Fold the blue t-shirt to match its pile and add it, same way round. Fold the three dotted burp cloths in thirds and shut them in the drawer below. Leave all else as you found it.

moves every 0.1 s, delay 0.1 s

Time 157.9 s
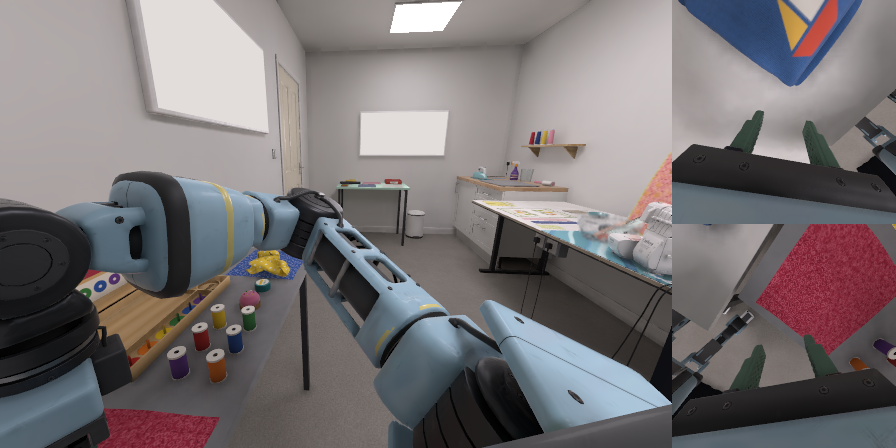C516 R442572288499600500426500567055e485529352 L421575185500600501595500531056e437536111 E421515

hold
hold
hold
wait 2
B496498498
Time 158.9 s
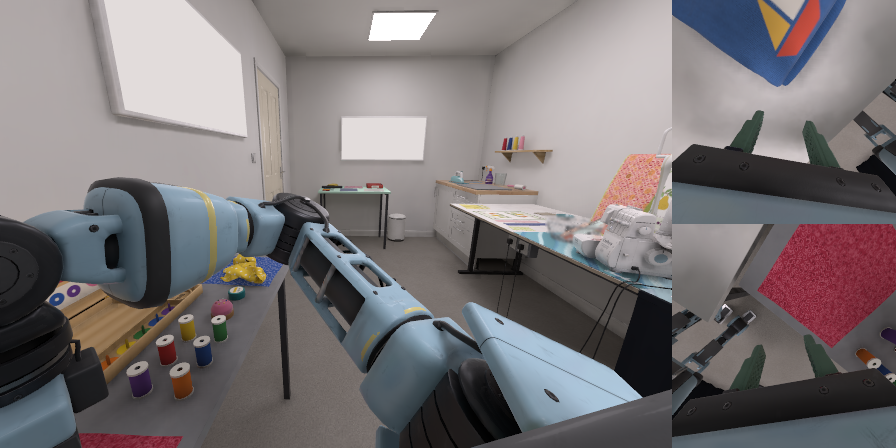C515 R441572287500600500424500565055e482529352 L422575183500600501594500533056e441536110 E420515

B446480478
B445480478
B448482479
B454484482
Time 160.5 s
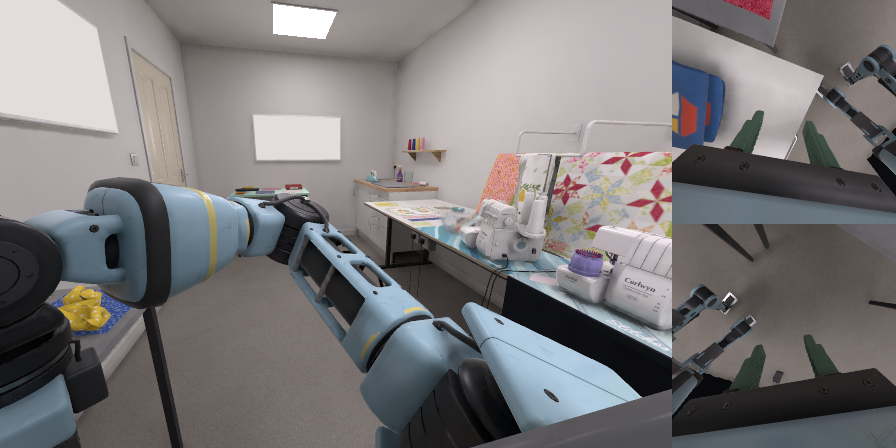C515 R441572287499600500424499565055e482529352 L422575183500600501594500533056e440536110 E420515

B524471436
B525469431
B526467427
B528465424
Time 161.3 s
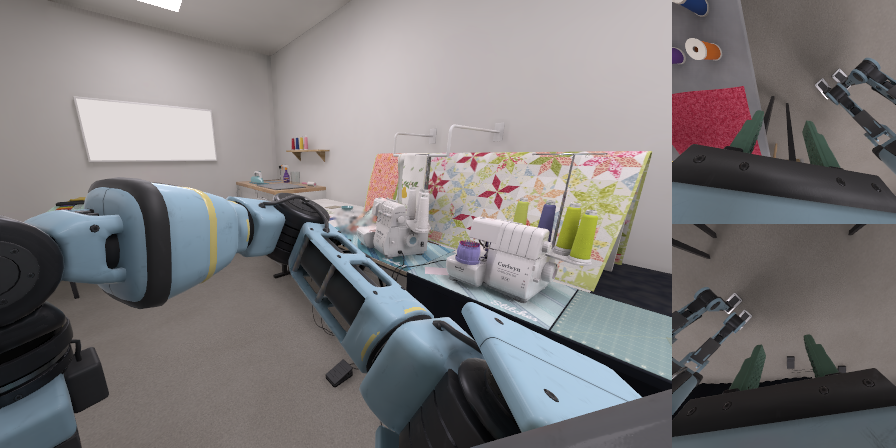C515 R441572287499600500424500565055e482529351 L422575183500600501594500533056e441536110 E420515

B530463419
B529464421
B528465422
B527466425
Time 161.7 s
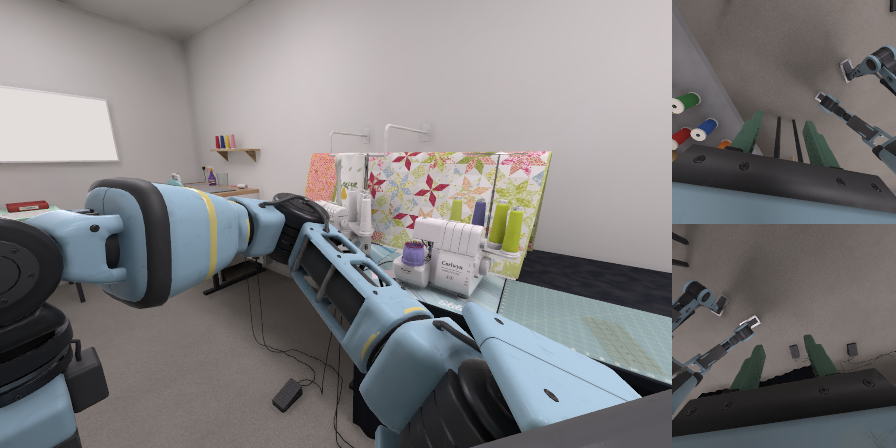C515 R441572287500600500424500565055e482529351 L422575183500600500594500533056e441536110 E420515

B526468429
B525470433
B523472437
B521474443
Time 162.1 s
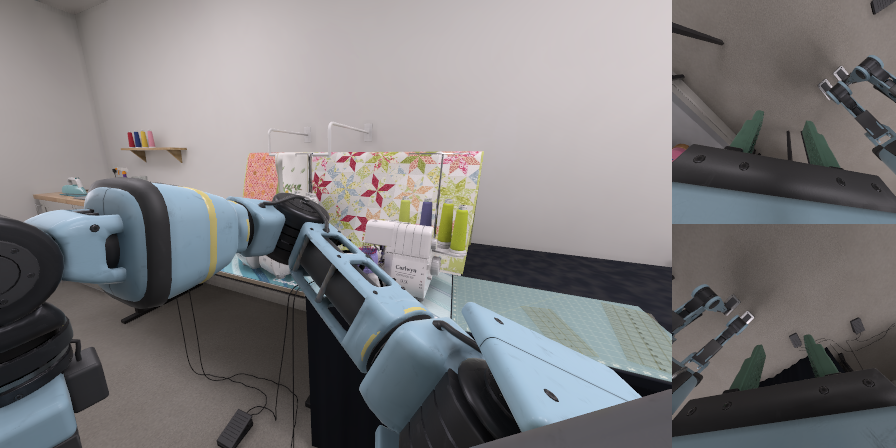C515 R441572287499600500424500565055e482529351 L422575183500600500594500533056e441536109 E420515

B519477449
B517480456
B515484462
B512487469
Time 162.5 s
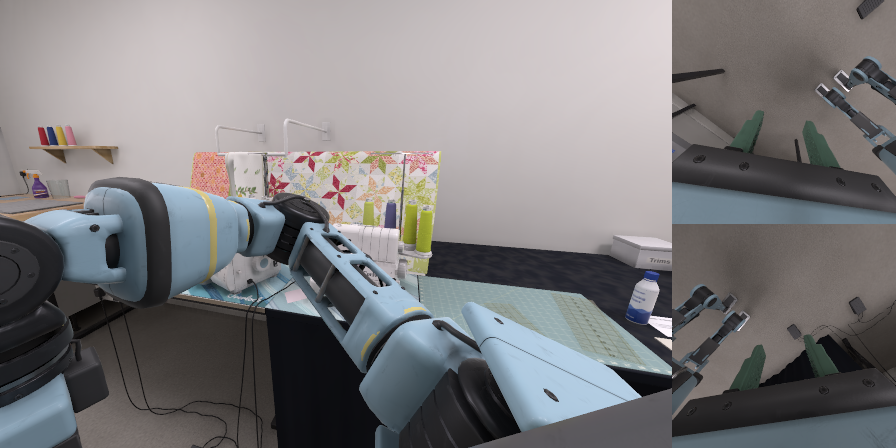C515 R441572287499600500424500565055e482529351 L422575183500600500594500533056e441536109 E420515

B509490477
B506493485
B503497492
hold
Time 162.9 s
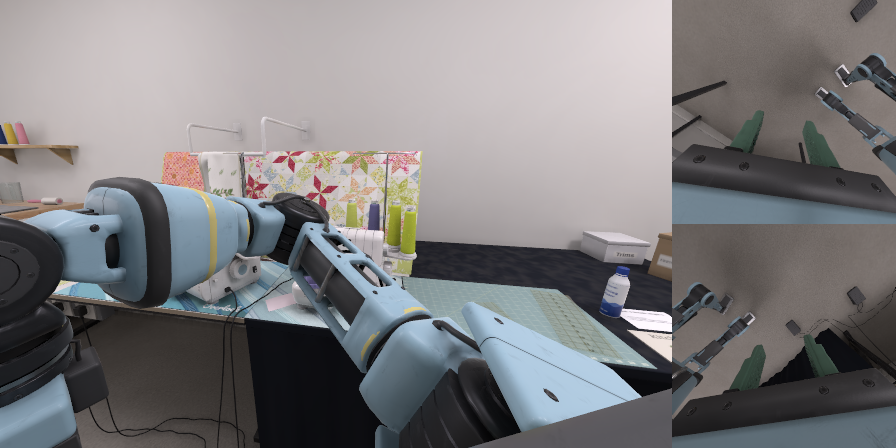C515 R441572287499600500424500565055e482529351 L422575183500600500594500533056e441536109 E420515

hold
hold
hold
hold
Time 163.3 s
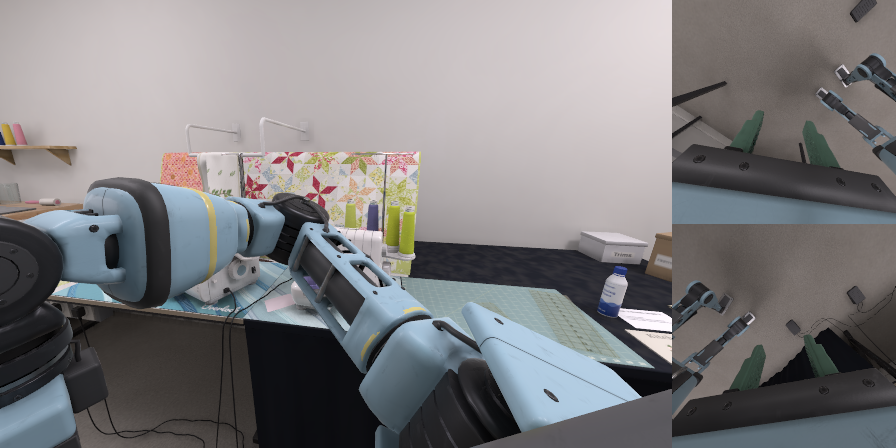C515 R441572287499600500424500565055e482529351 L422575183500600501594500533056e440536109 E420515

E508500
E528499
E558498
E590497
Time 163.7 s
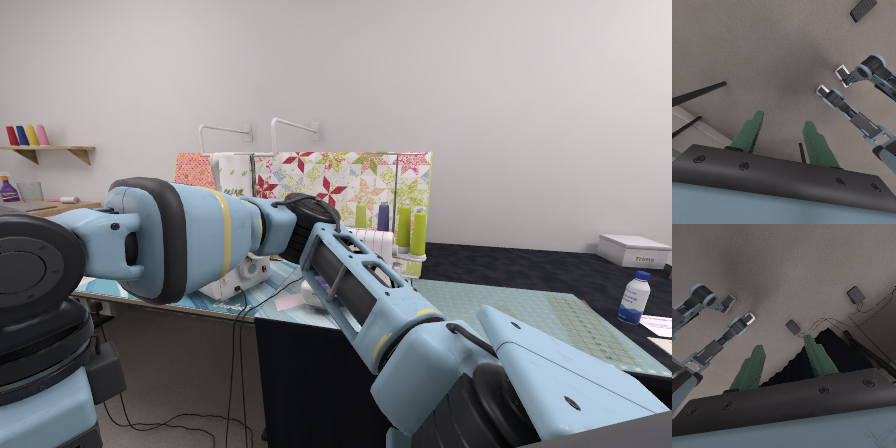C515 R447572292499600500431500572055e495529352 L418575191500600501597500523056e429536116 E426515

E618496
E639495
E651494
E654494
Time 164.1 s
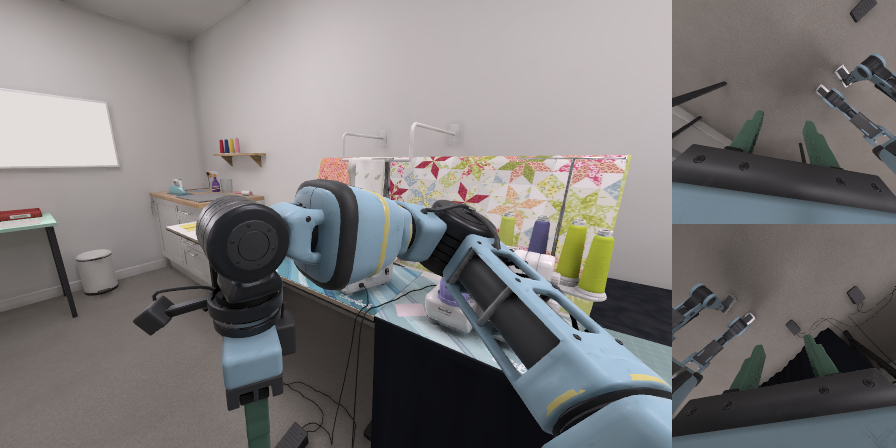C514 R490573309500600500480500598055e563530335 L412575240500600501595500468056e381537170 E458514

E646494
E629495
E604496
E572498
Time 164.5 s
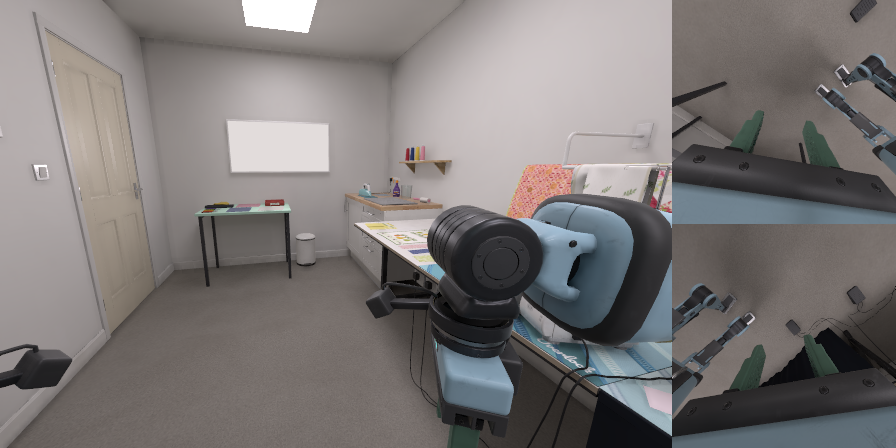C512 R538573300500600501538500592055e612530280 L434576286500600500561500421056e369537245 E492512

hold
hold
hold
hold
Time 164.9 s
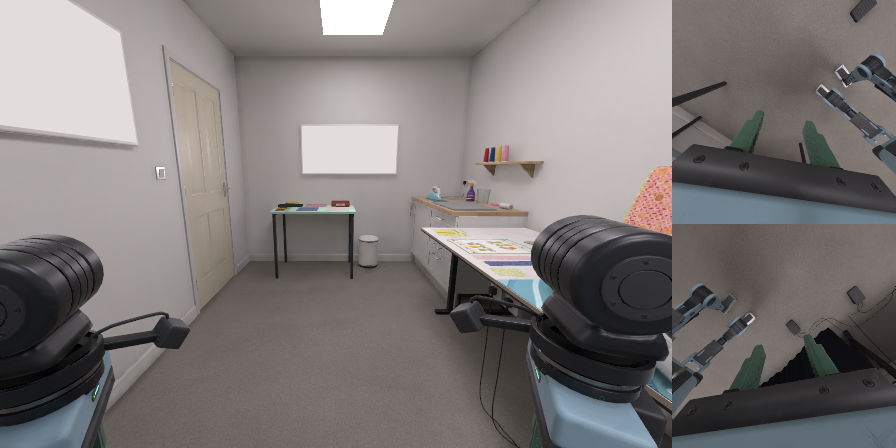C512 R548573294500600501550500586055e619530264 L443576294501600500549500413056e373537263 E500512

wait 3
E501505
E501526
E500556
E500583
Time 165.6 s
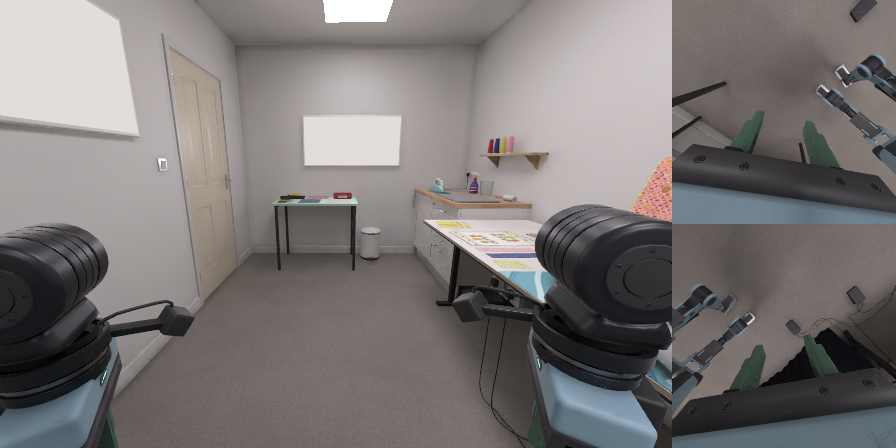C516 R548572293500600501551500586055e619529264 L443575294501600500549500413056e373536263 E500515

E500594
E500582
E500553
hold
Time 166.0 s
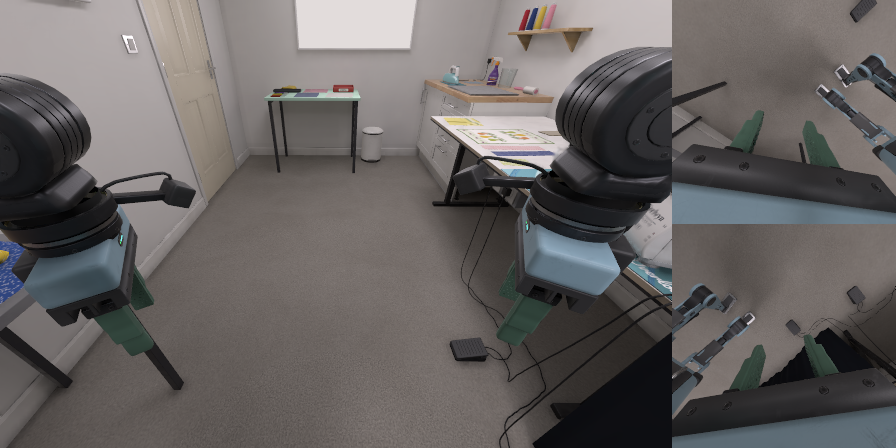C537 R548563295500600501551500586055e619520265 L443566296501600500549500413056e373527265 E500537

hold
hold
hold
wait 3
B501499503
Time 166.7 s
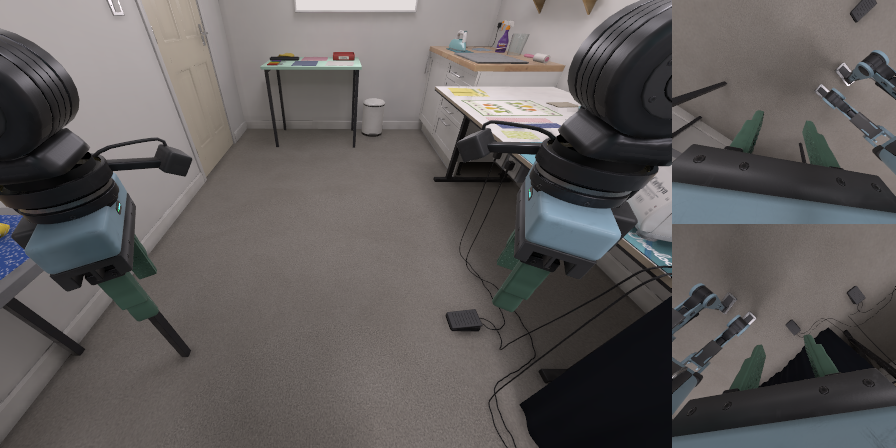C540 R548562295500600501551500586055e619519265 L443565296501600500549500413056e373526266 E500540

B504496509
B508493516
B511489522
B514486528
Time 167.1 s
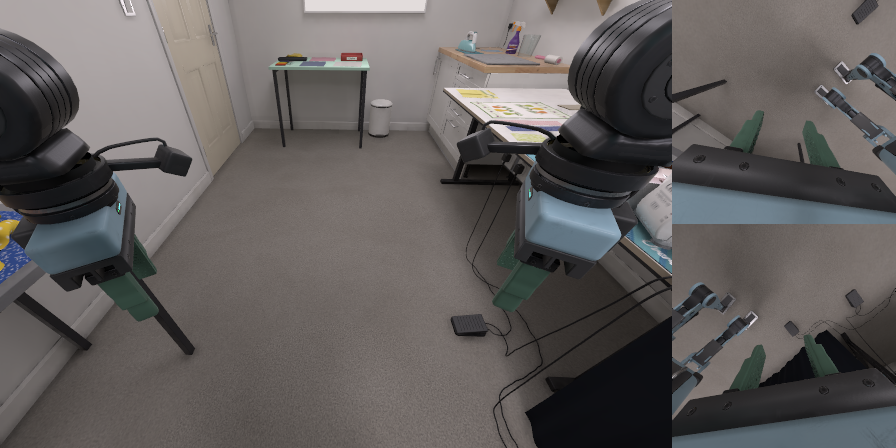C540 R548562295500600501551499586055e619519264 L443565296501600500549500413056e374526266 E500540

B516484533
B519482539
B522479545
B525477550
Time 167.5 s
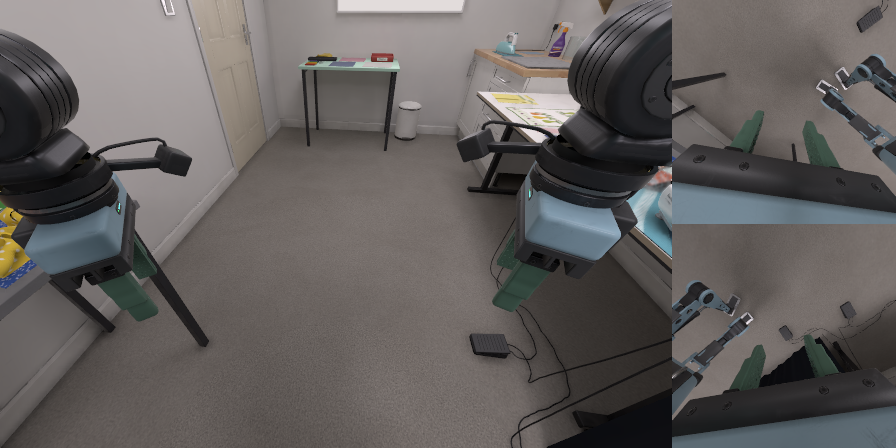C540 R548562295500600501551499586055e619519262 L443565296501600500549500413056e374526267 E500540

B528475555
B530473559
B532471563
B534470567
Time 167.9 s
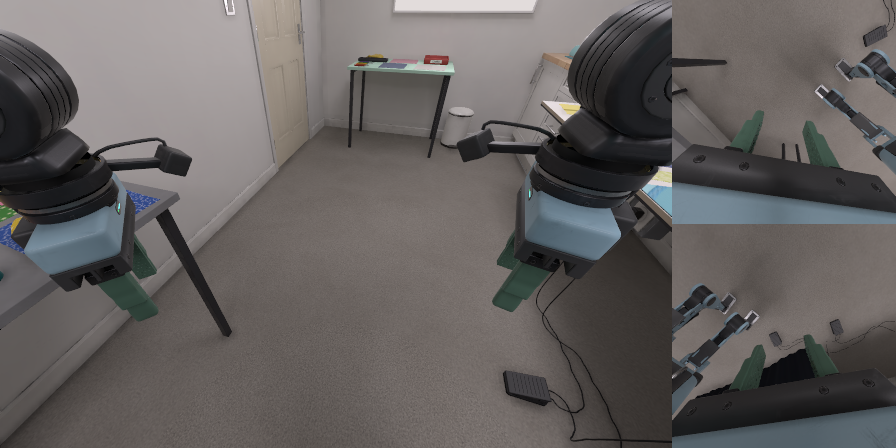C540 R548562295500600501551500586055e619519266 L443565296501600500549500413056e373526266 E500540

B536468571
B537467573
B538466575
B539466577
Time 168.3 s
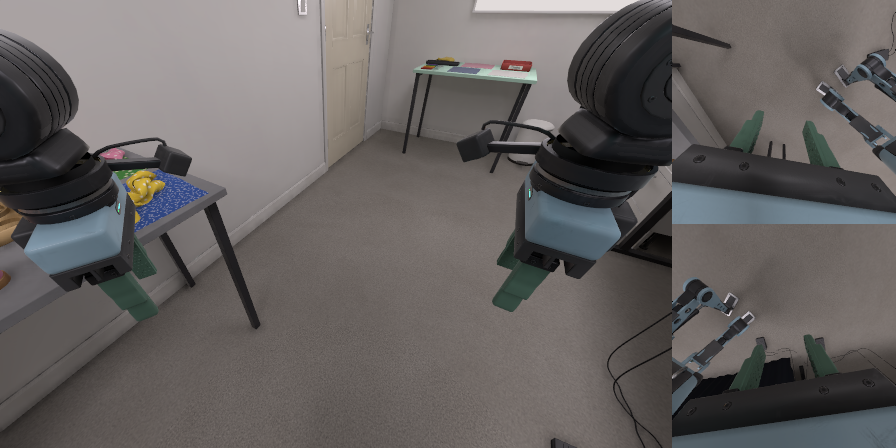C540 R548562295500600500551500586055e619519266 L443565296501600500549500413056e373526266 E500540

B541465579
B541464580
B541464580
B541465580
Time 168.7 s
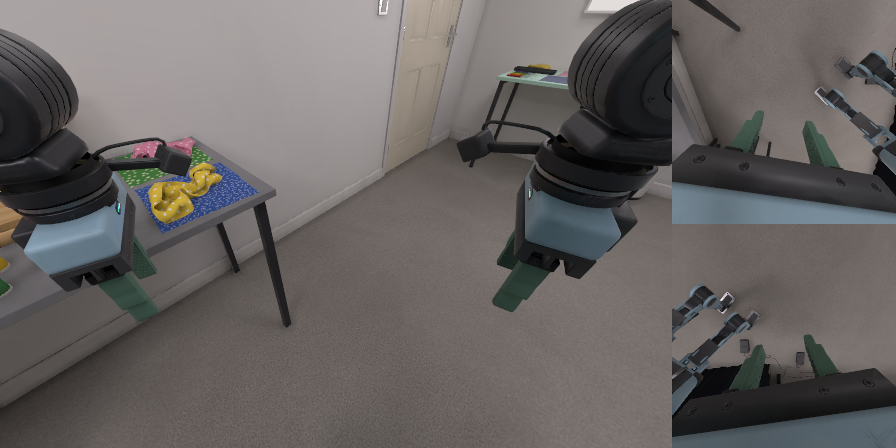C540 R548562295500600500551500586055e619519259 L443565296501600500549500413056e373526267 E500540

B541465580
B540465579
B539465577
B538466574
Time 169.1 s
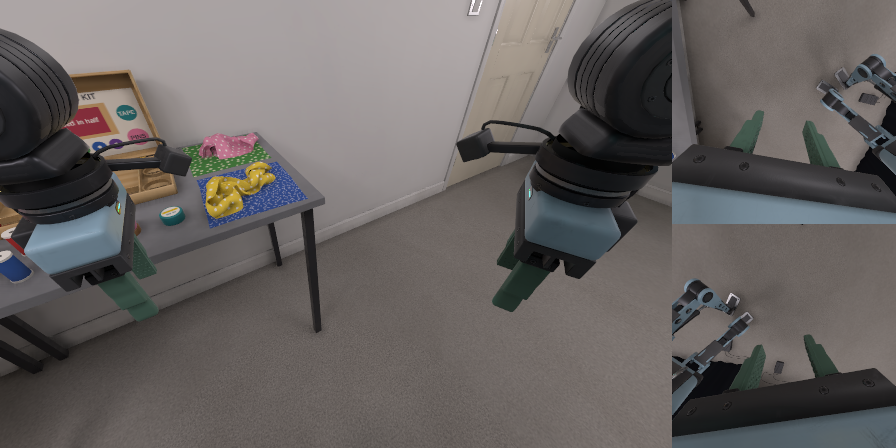C540 R548562295500600500551500586055e619519260 L443565296501600500549500413056e373526267 E500540

B537468572
B535469569
B533470566
B531472562
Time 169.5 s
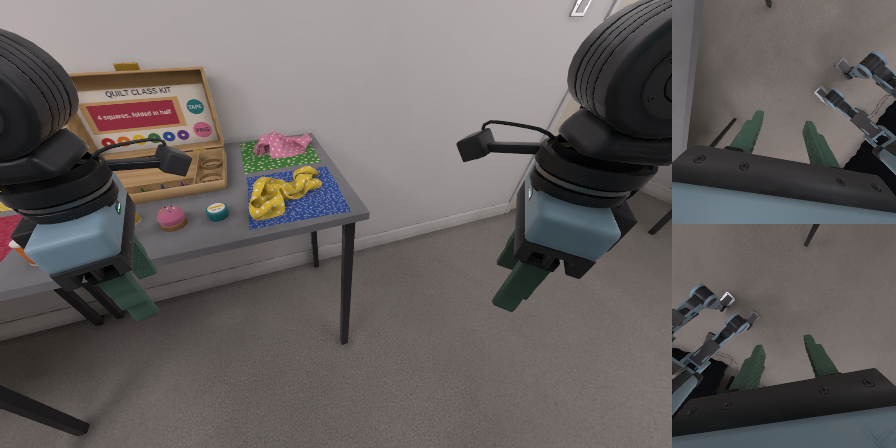C540 R548562295500600500551500586055e619519260 L443565296501600500549500413056e373526267 E500540

B529474558
B526476553
B524478548
B521480543
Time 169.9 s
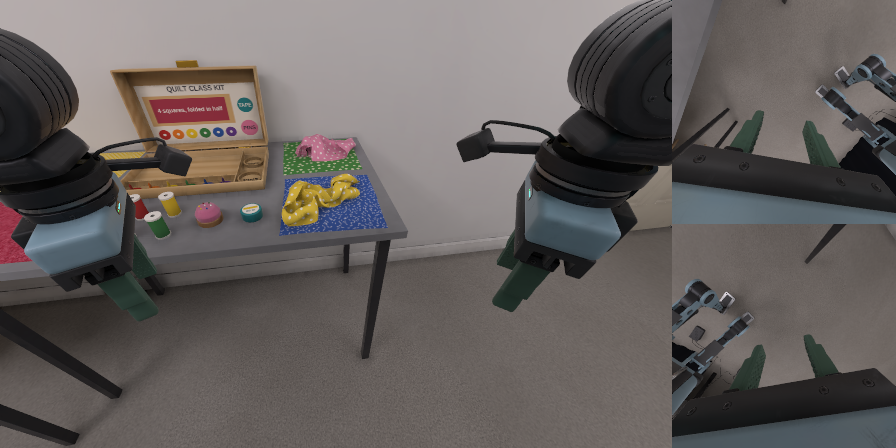C540 R548562295500600500551500586055e619519265 L443565296501600500549500413056e373526265 E500540

B518482537
B515485531
B513488525
B510491520
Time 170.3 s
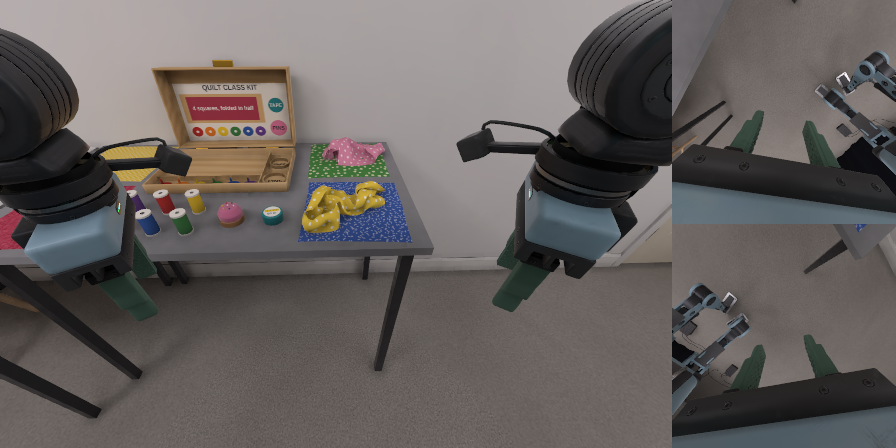C540 R548562295500600500551500586055e619519265 L443565296501600500549500413056e373526265 E500540

B506494514
B503497507
hold
hold
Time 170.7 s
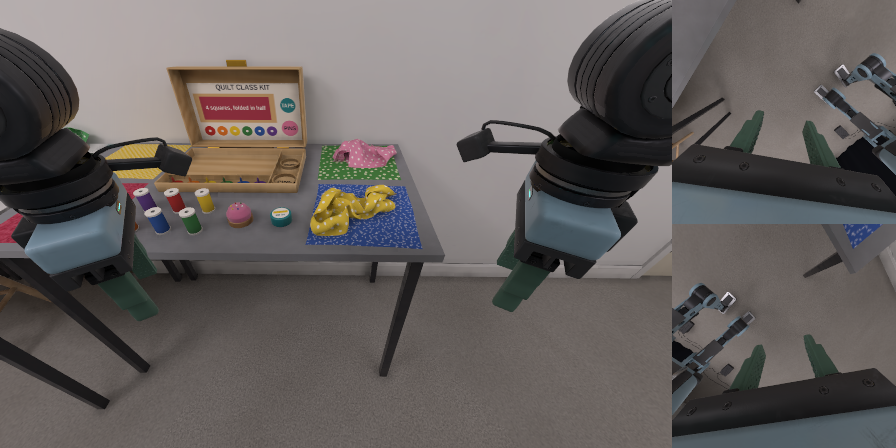C540 R548562295500600500551500586055e619519265 L443565296501600500549500413056e373526266 E500540

hold
hold
B506500500
B516499500
B528499500
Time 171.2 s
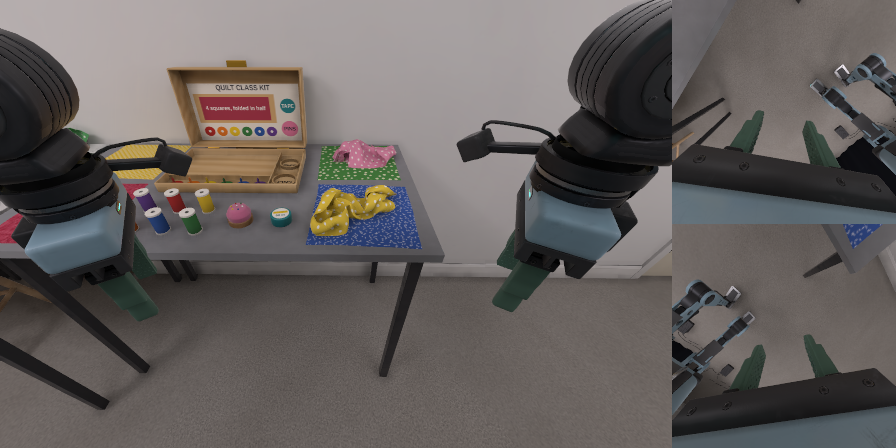C540 R548562295500600501551499586055e619519266 L443565297501600501549500413056e373526266 E500540

B538499499
B547498499
B554498499
B559498499
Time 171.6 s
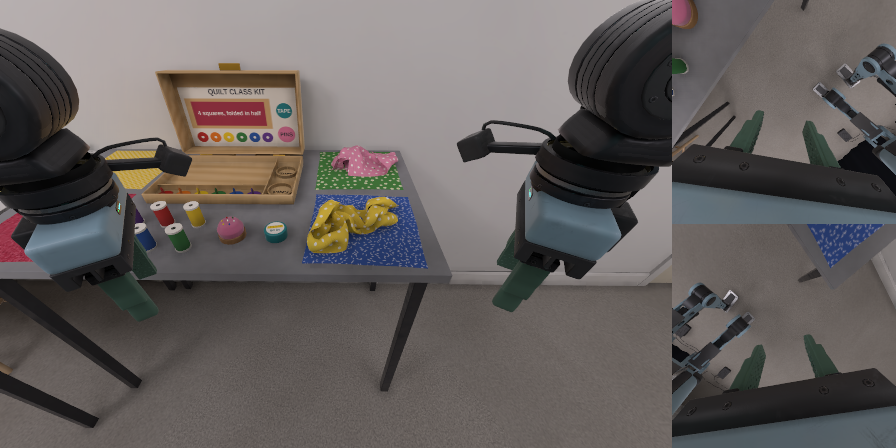C540 R548562295500600501551499586055e619519269 L443565296501600501549500413056e374526269 E500540

B563498499
B565498499
B564498499
B561498499
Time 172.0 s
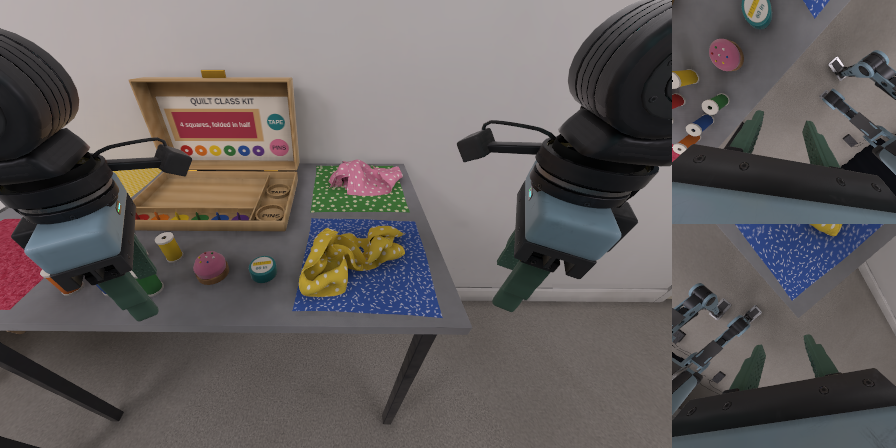C540 R548562295500600501551500586055e619519269 L443565296501600500549500413056e374526269 E500540

B557498499
B551498499
B543499499
B533499499
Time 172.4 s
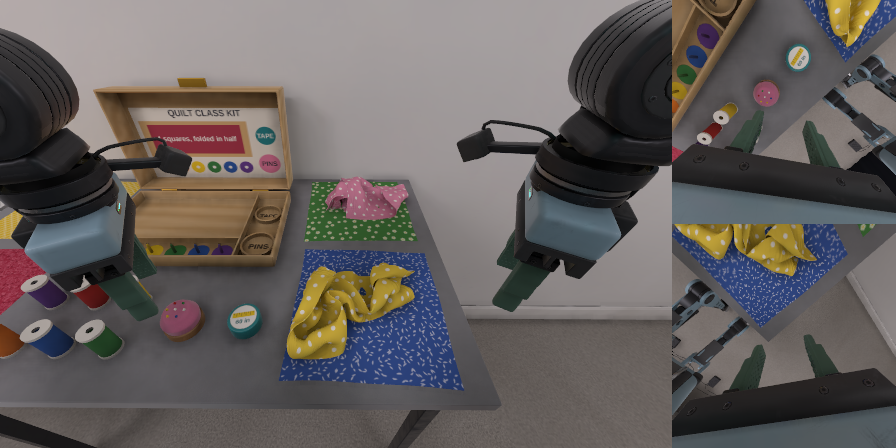C540 R548562295500600500551500586055e619519267 L443565296501600500549500413056e373526267 E500540

B523499500
B512500500
hold
hold
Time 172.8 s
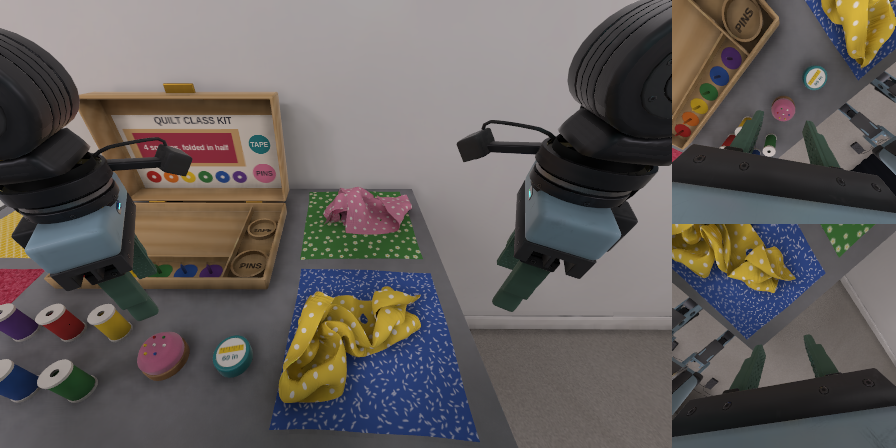C540 R548562295500600500551500586055e619519265 L443565296500600500549500413056e373526265 E500540

hold
hold
hold
hold
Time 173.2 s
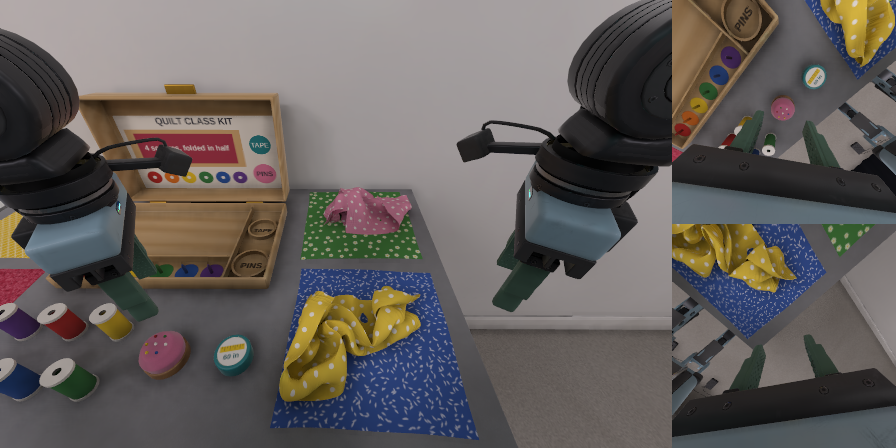C540 R548562295500600501551500586055e619519265 L443565296501600500549500413056e373526266 E500540

hold
R499500501500499500491
R498500503500497500500
R496501505500494500500
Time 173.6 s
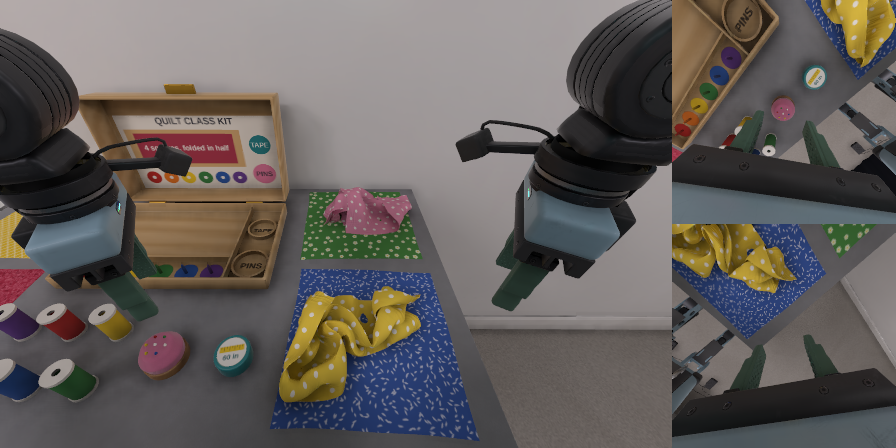C540 R548562296500600501549500587046e618519266 L443565296501600500549500413056e373526266 E500540

R495502507500492500491
R493504509500489500500
R491507511500486500496
R491509512500485500500
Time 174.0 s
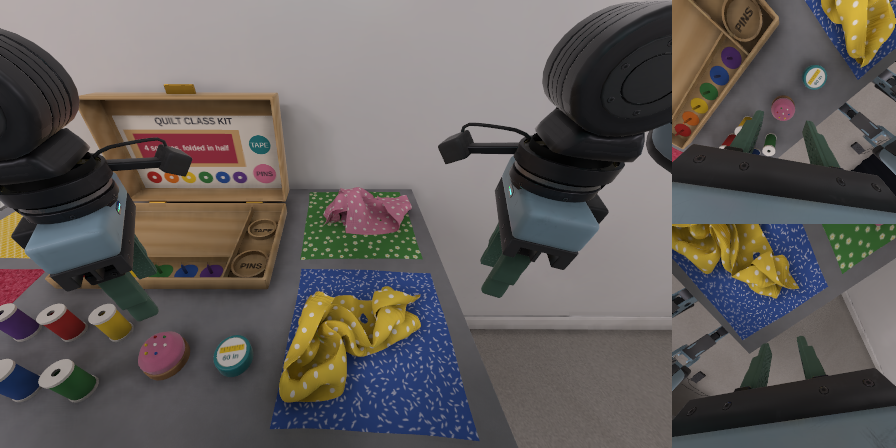C540 R545564300500600500534500594033e615521270 L443565296500600500549500413056e373526266 E500540

R491510513500485500500
R491512512500485500500
R491514511501485500500
R491515511501486500500e492506508
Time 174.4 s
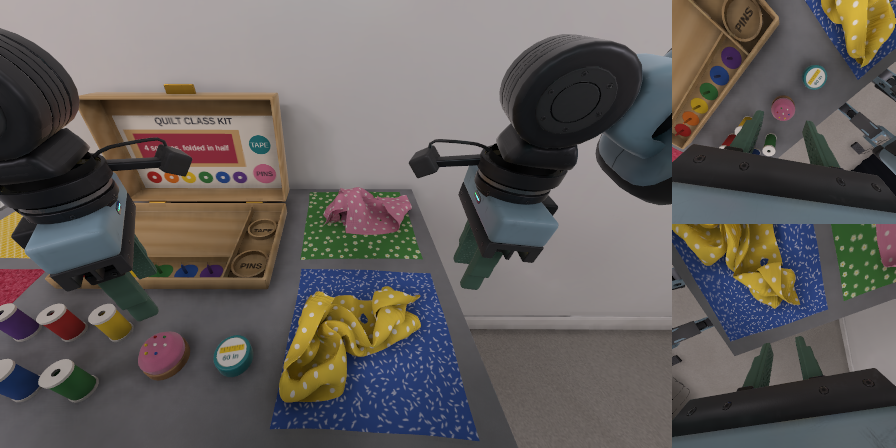C540 R541569305500600500511500599033e611524274 L443565296500600500549500413056e373526266 E500540

R491516511500486500500e491504508
R491516511500485500500
R492517511500485500500
R492520510500485500500
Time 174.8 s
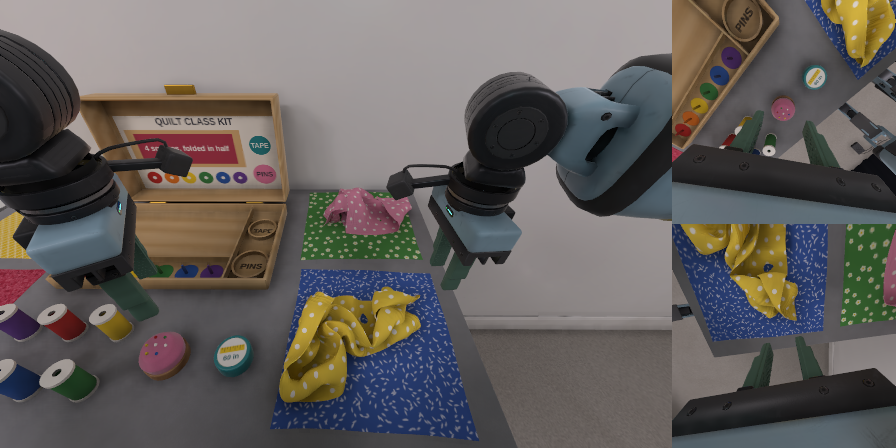C540 R537576309500600500491500600033e608526277 L443565296500600500549500413056e373526266 E500540

R492521509500486500500
R494520507501488500500
R495518506501491500500
R497513504500494500500
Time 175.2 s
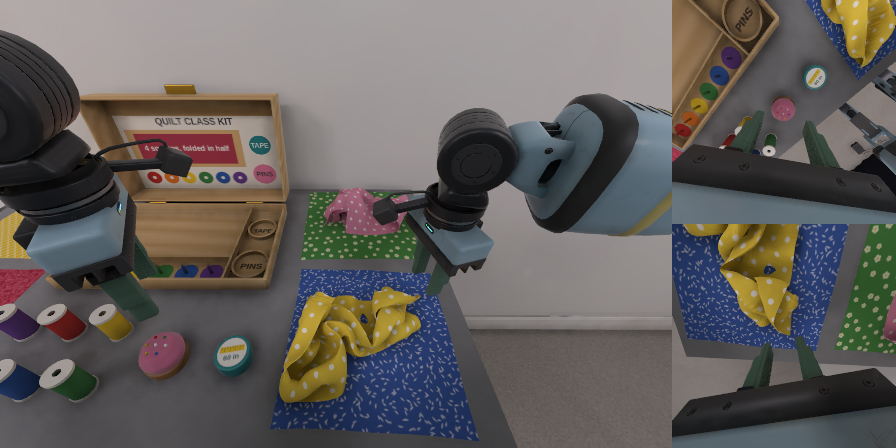C540 R534586313500600500470500595033e604532281 L443565296500600500549500413056e373526266 E500540

R498508502500496500500
R499503501
hold
hold
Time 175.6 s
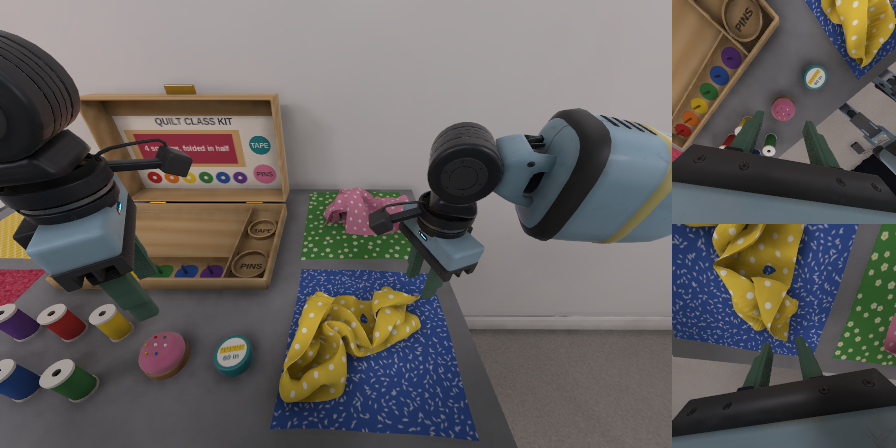C540 R533588314500600500467500594033e604534281 L443565296501600500549500413056e373526266 E500540

R500506500
R499512499
R499514499
R499513500e499503501
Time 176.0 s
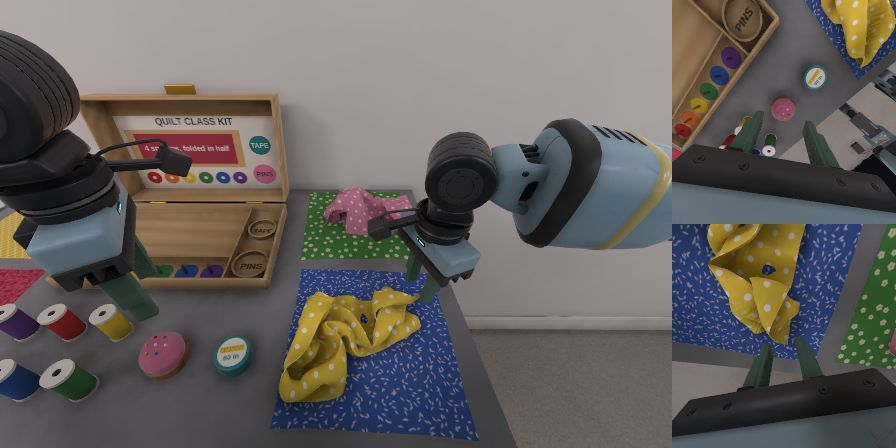C540 R533592314500600500467500594033e604536282 L443565296501600500549500413056e373526266 E500540

R499514500500500501500
R499513500
R499508500
hold
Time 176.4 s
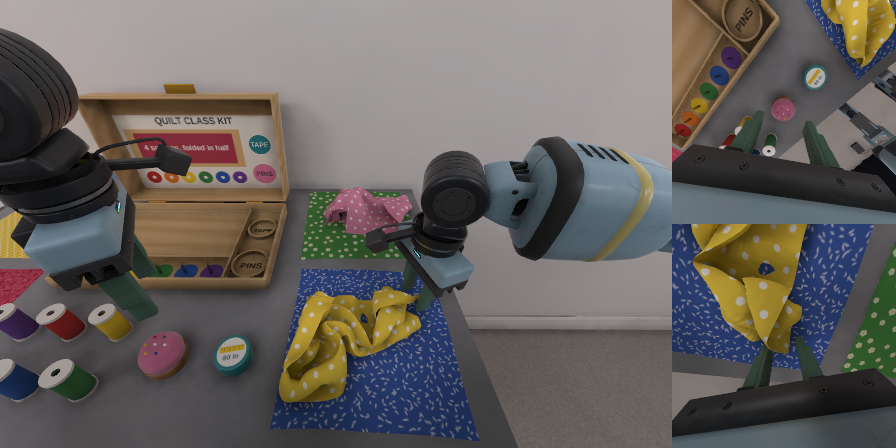C540 R533597314499600500467500594033e604537282 L443565296501600500549500413056e373526265 E500540

R500500500
hold
R500500500500500500491
hold
hold
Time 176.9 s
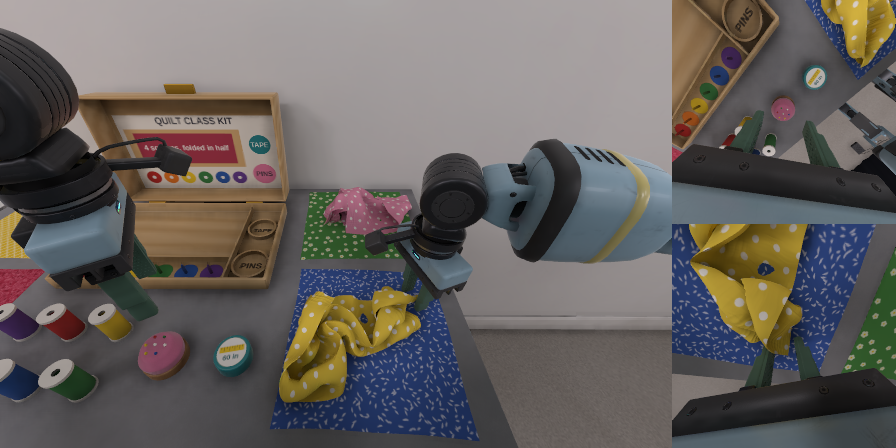C540 R533597314499600500467500594024e604537282 L443565296501600500549500413056e373526266 E500540

R500500500500500500491
hold
R500499500500500500494
hold
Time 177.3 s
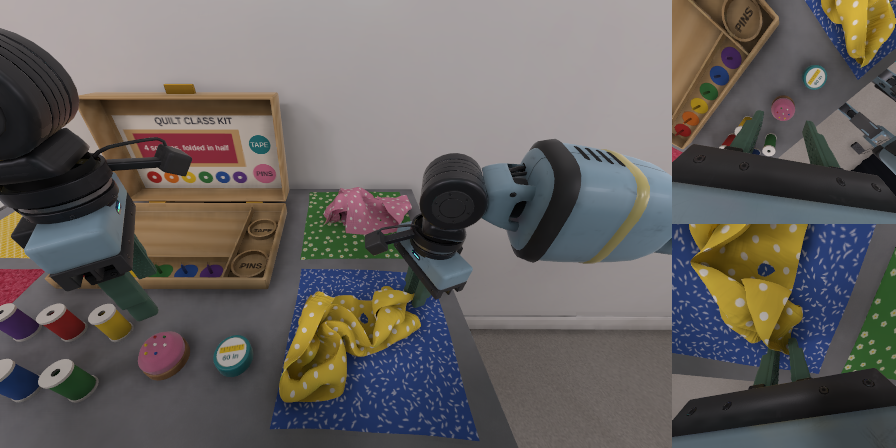C540 R533597314499600500467500594008e604537282 L443565296501600500549500413056e373526266 E500540

R500500500500500500497
hold
R500500500500500500497
hold
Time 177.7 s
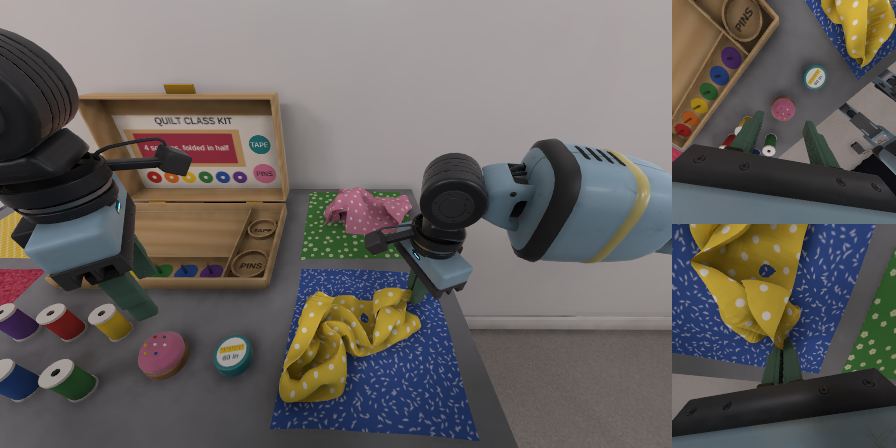C540 R533597314499600500467500594002e604537282 L443565296501600500549500413056e373526266 E500540

hold
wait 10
R499496500500501500500
R498491499
R496482498500501500500
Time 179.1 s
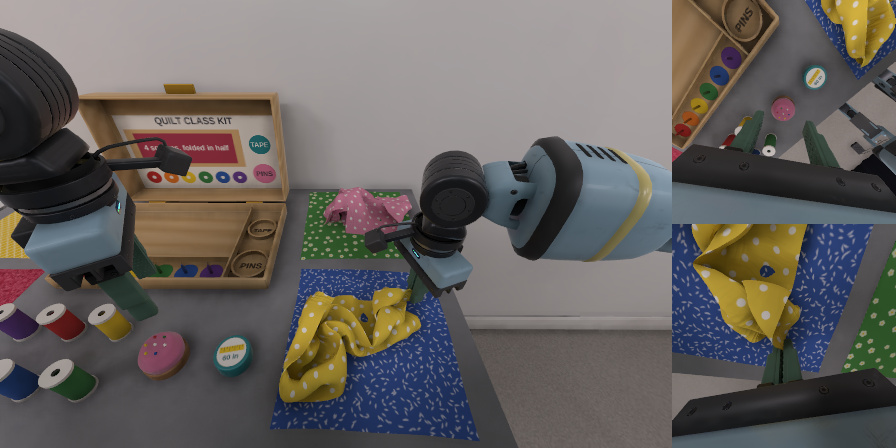C540 R532595313499600500468500595002e603536282 L443565296501600500549500413056e373526265 E500540

R493475498500502500500
R492469497499503499500
R491466496500503500500e492480502
R491466496500502500500e492479500
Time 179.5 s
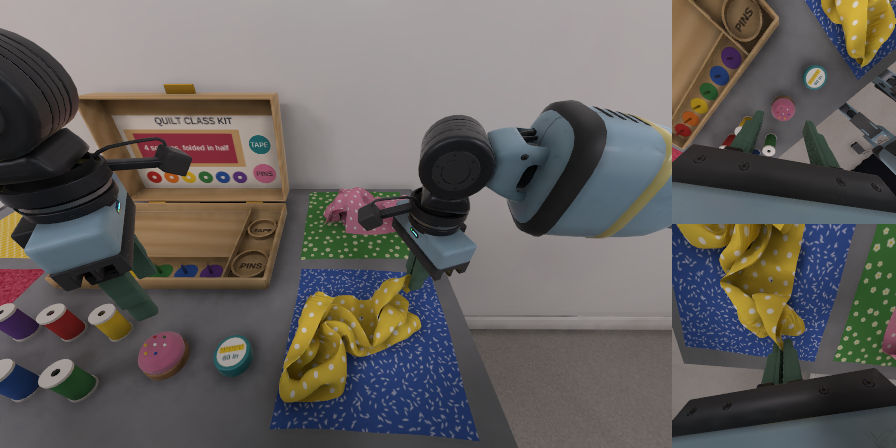C540 R529582312500600500471500596002e601530282 L443565296501600500549500413056e373526265 E500540

R491466496500502500500e492481500
R491469497500503500500
R493472498500503500500
R495480498
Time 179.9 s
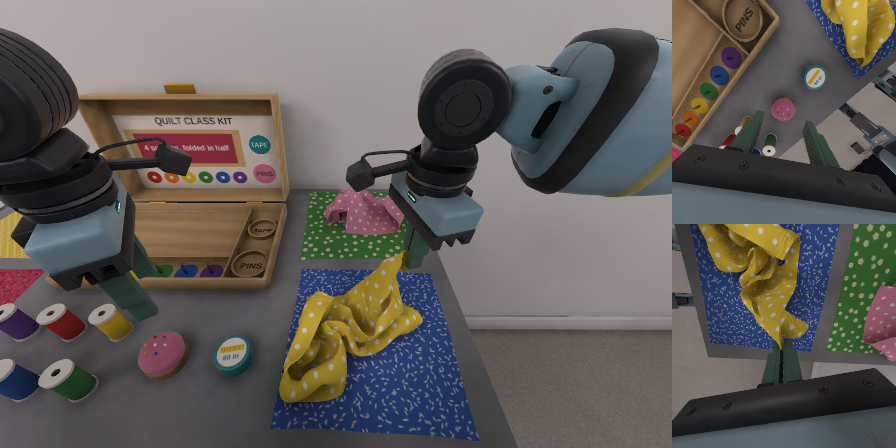C540 R525568311500600500475500597002e597523283 L443565296501600500549500413056e373526266 E500540

R497488498500501500500
R498495499
hold
R500500500
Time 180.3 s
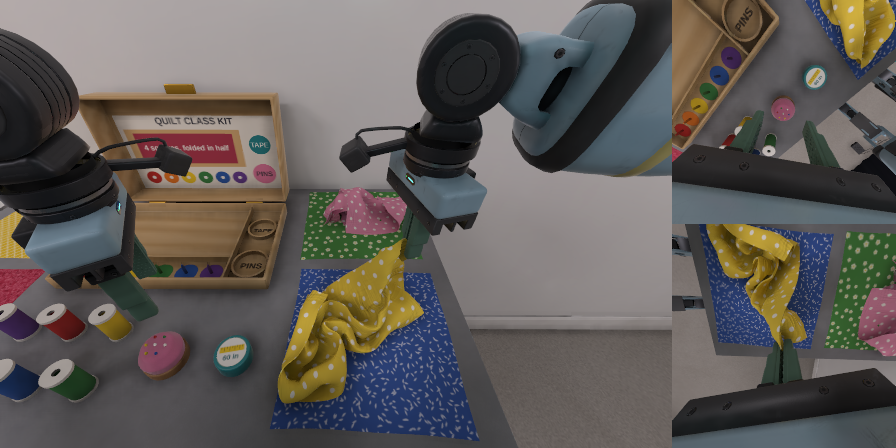C540 R524564310500600500476500597002e596521283 L443565296501600500549500413056e373526266 E500540

hold
hold
hold
L503500502500499500491
L506500504501497500500
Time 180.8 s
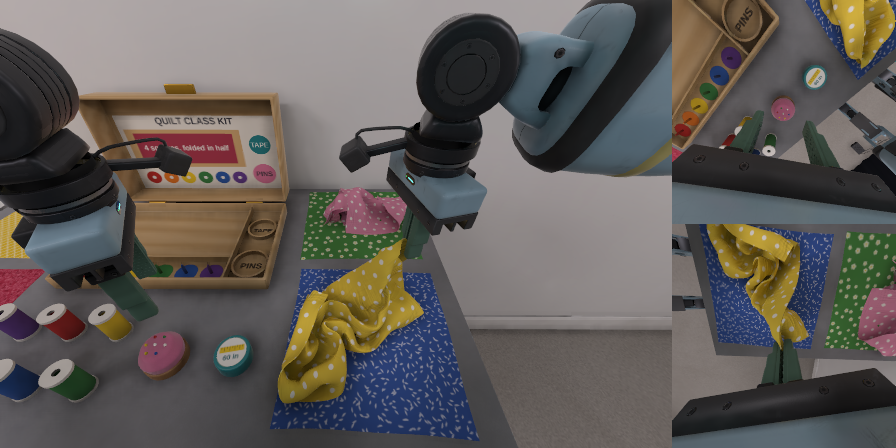C540 R524564310500600500476500597002e596521283 L443565296501600500549500413056e374526266 E500540

L511501508502495500500
L516501512502493499491
L522501516502491499500
L525501520503489499491
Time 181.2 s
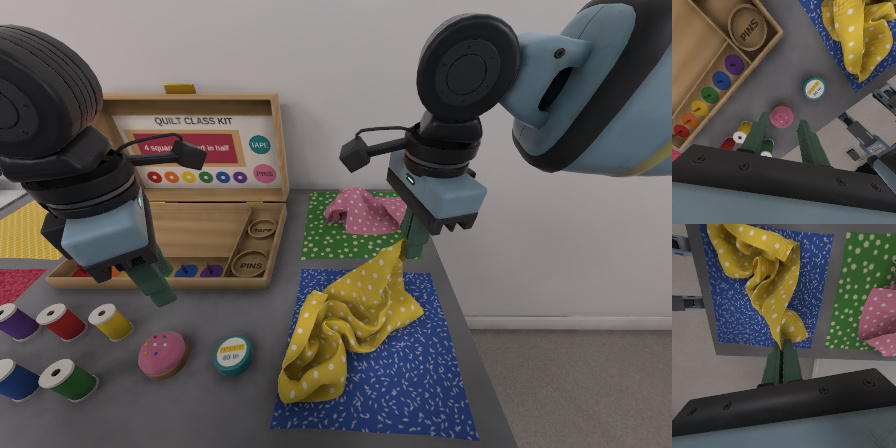C540 R524564310500600500476500597002e596521283 L448565300501600502555501417038e377525269 E500540

L527502523504487499500
L526503524504487499500
L525504525504487499500e524494516
L525504526504487499500
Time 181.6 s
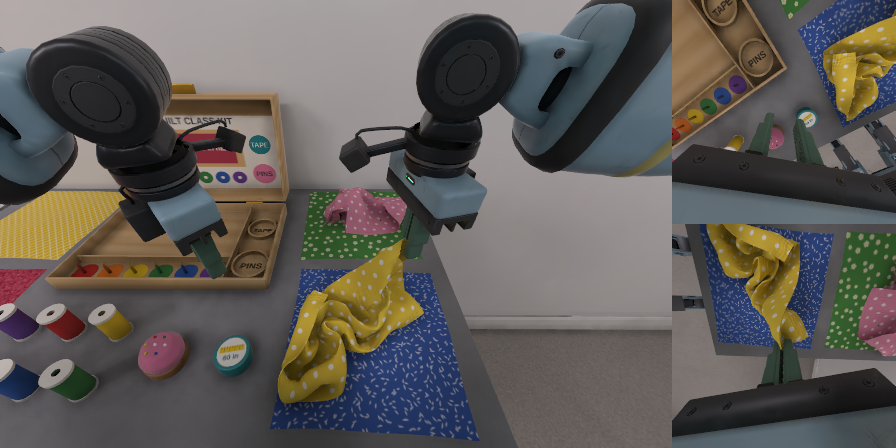C540 R524564310500600500476500597002e596521283 L461566311501600508571505430029e390523279 E500540

L524504526504487499500
L523505526504487499497
L521505527504487499500
L520505528504487498500
